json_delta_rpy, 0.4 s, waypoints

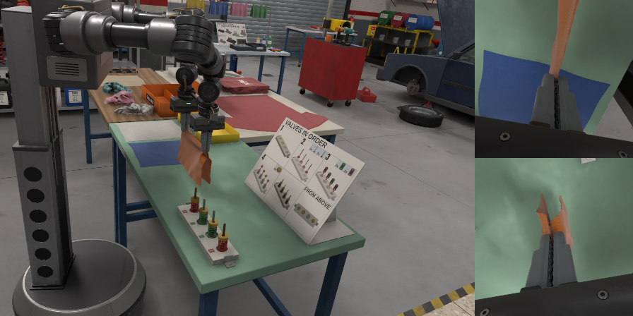R 489 -224 180, 0 0 -100, -94 -34 0, 2. L 423 -36 180, 1 0 -100, -94 -34 -1, 2. Base. Camera 360 -1425 697, 18 89 -41, 98 -15 11

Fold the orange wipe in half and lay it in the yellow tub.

{"right": {"position": {"x": -0.5, "y": -0.2, "z": 29.3}, "rotation": {"roll": -0.1, "pitch": 0.0, "yaw": -0.1}, "grip": 0.00}, "left": {"position": {"x": -1.4, "y": -0.6, "z": 30.6}, "rotation": {"roll": 0.0, "pitch": 0.3, "yaw": 0.0}}}
